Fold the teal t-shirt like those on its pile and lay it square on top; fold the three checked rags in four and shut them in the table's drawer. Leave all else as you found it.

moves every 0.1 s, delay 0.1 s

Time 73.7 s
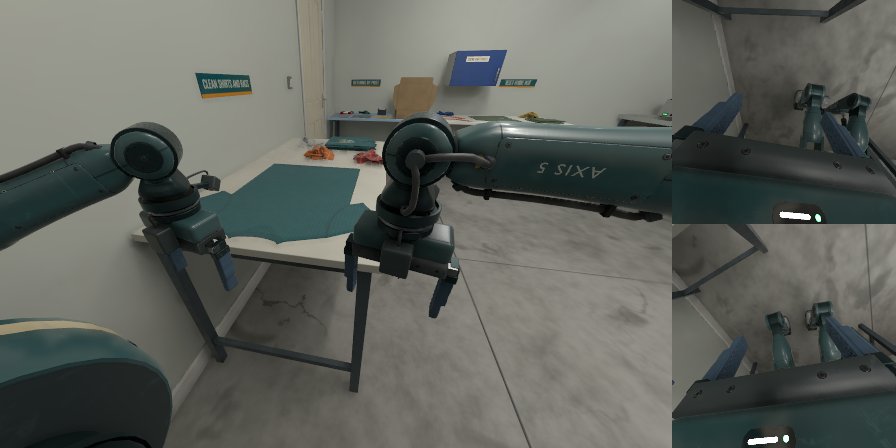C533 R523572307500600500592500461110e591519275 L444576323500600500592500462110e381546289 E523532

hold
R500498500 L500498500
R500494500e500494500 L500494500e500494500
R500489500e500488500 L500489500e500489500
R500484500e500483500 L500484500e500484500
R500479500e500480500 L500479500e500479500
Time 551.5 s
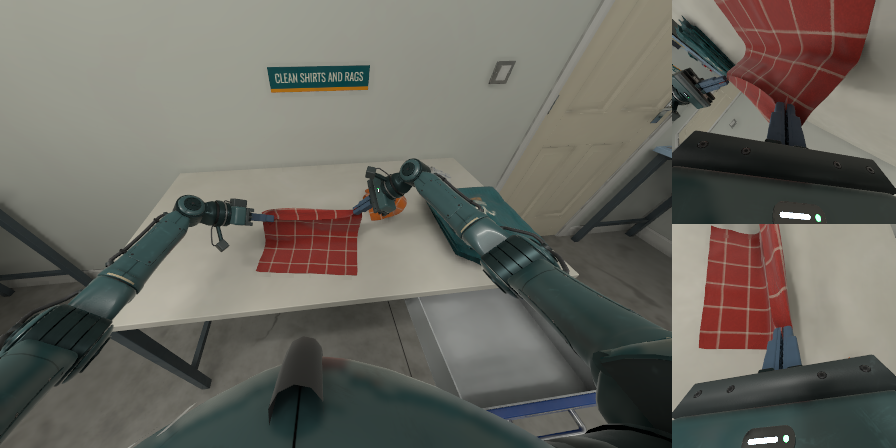C543 R519619388436575520489466593002e578580306 L452618380570553547429542557002e406587279 E493543

hold
hold
L499501500500499499500
R501499499501501499500 L498501499499499499500
R500499495502503499500 L497501498496498499500
R499500491503505498500 L496501497494498498500
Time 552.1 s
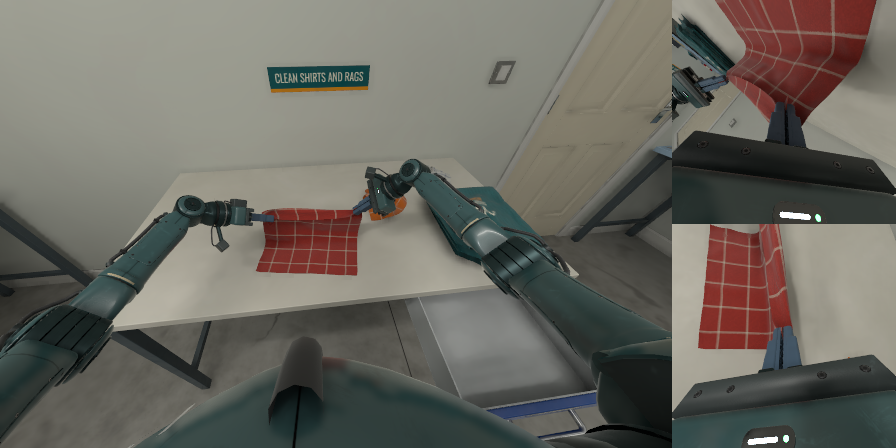C543 R519619387437575521490465593002e578580306 L452619380570553547429543556002e406587279 E493543

R499500487504506497500e520507488 L495502496492497497500
R498501483505507496500 L495504495489497497500
R498502481505508496500 L494505494488497497500
R498504481506509496500 L495505493487497496500
R499504482506509495500 L495505492487496496500
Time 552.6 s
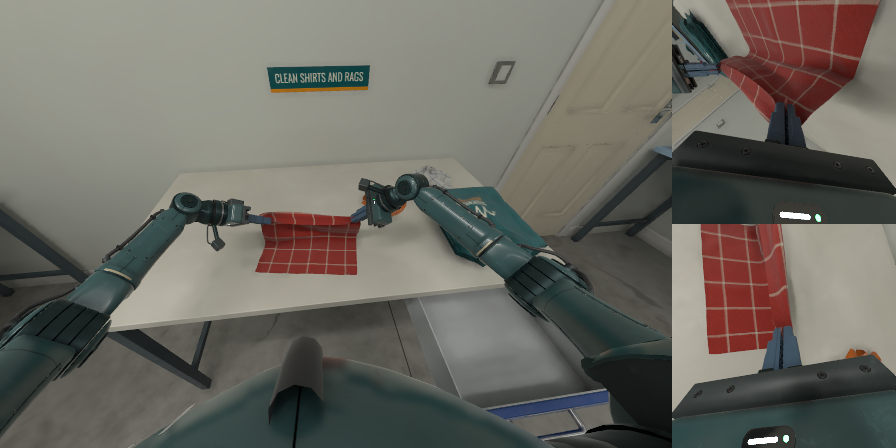C543 R517620379444576534498458591002e588585299 L450620377571558540430556544002e406585280 E493543

R500504483506508495500 L496506492488496497500
R501505484506507496500 L496507491488497497500
R502507484507506496500 L497508490488497497500
R502509484507505496500 L498510490489497498500
R502511485507504496500 L497513488490497499500
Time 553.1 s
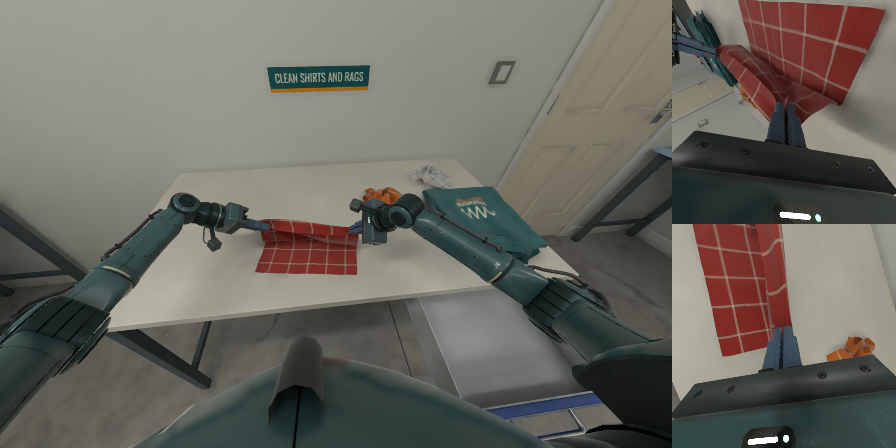C543 R515623369454574549504447584002e594590291 L449623373573561531432567528002e406584281 E493543

R502513486508504496500 L497515487490497499500
R502514487507504496500 L497517487490498499500
R502515488507504496500 L497517488490498499500e497499499
R502513490506503497500 L498515489491498500500e493494500
R503511492505503497500 L497512491493498500500e489489500
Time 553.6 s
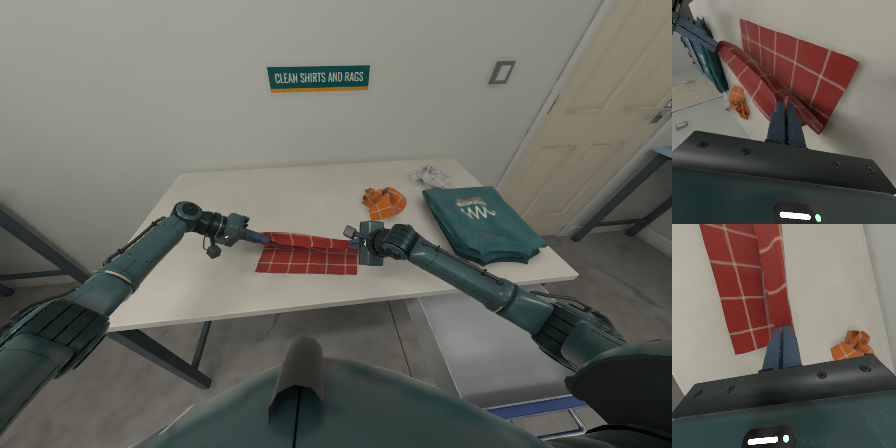C543 R515630362461569560504436577002e595595284 L449630366573565522432572514002e405584280 E493543

R503506496 L497508494496498500500e491490500
R503503499 L497505497e494494501
L497502499e497498499
hold
hold
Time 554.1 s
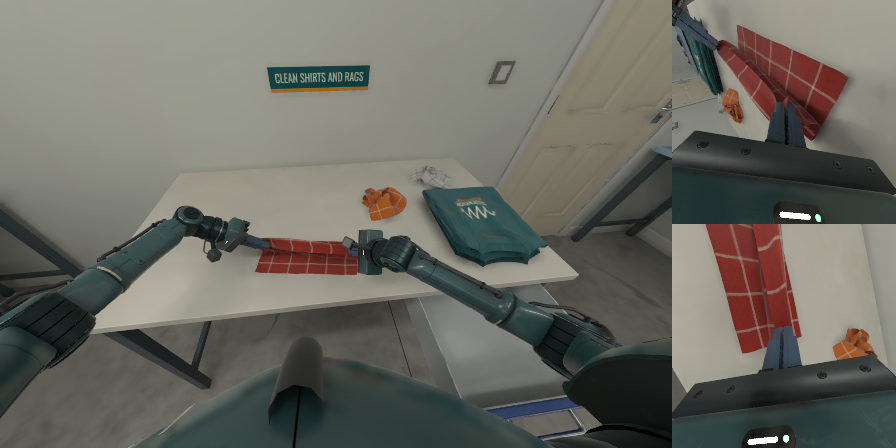C543 R515633360463568563504433574002e595598280 L449633364573566519432573509002e402581280 E493543

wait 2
R503501499 L498503498499499500500e496496500
R502503495501502499500 L499505495497499500500e493491501
R501506492502502498500 L499507492496499500500e491488501
R501508489502502498500 L498510489496498501500e489488500
R500509488502503498500 L498513488495498501500e492489500
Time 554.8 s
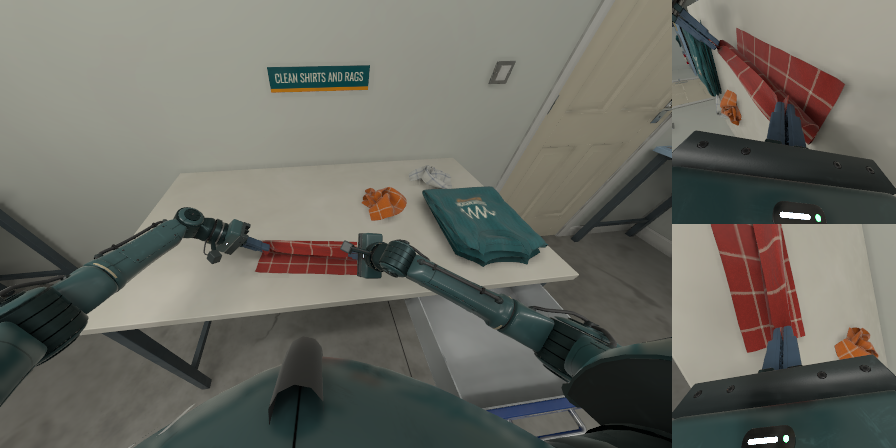C543 R515634358463568564504433574002e595599279 L449634363573566518432573508002e400578281 E493543

R501511488 L498514488494498501500e495492501
R501512489501502499500 L499514490495499501500e498496501
R501512491 L499513491496499501500e499499501
R501510493 L499511493497499501500e500500501
R501507495 L499509495497500501500
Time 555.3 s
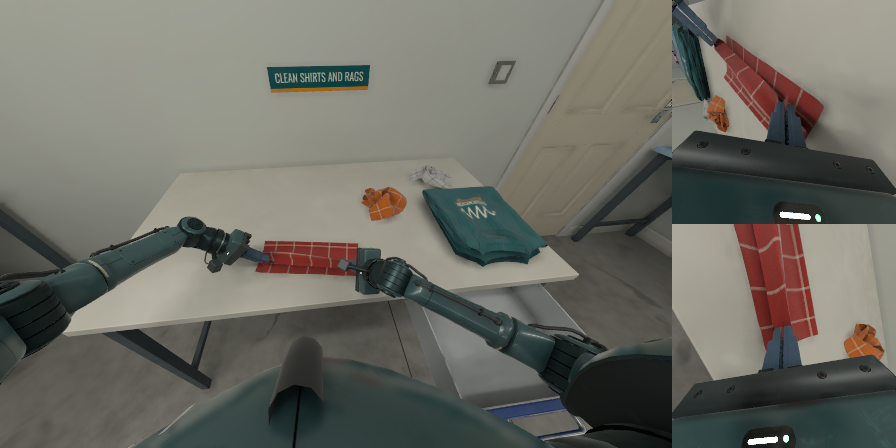C543 R514640351466567566503430572002e595603273 L449641357572569513431572500002e398574281 E493543

R502504498
L499503499
L499502499500499500500
hold
L499501500
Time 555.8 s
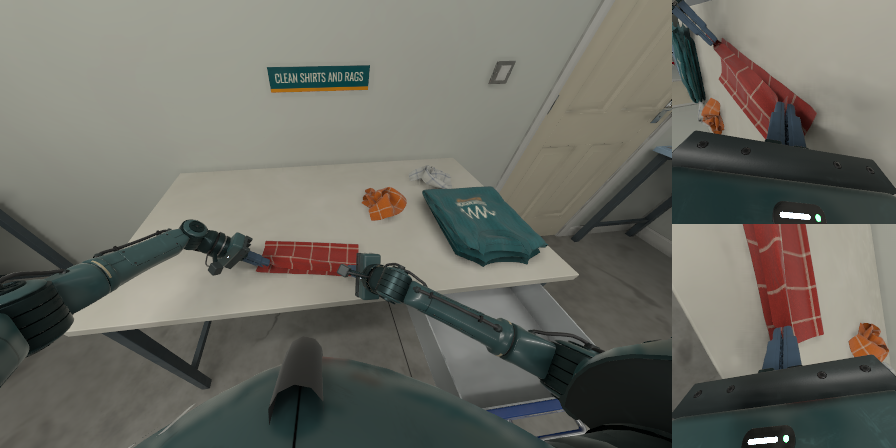C543 R514642349466567566503430572002e595603272 L449643355571569511430572498002e399575282 E493543

hold
R501498501 L499500500
R502493502499501500500 L499494500502500500500
R502485503497500501500 L499486500505501499500
R503476504496498502500 L501478499507503499500
R504470504495497502500 L501472499509504499500
